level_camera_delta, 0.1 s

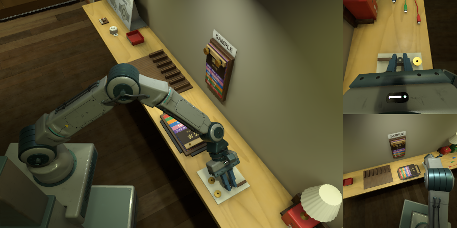R 207 948 398, 35 74 -57, -85 -1 -53, 17. Base. Camera 984, -1 79 61, 100 1 0

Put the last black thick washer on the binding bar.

R489482512500482500483 B500500500
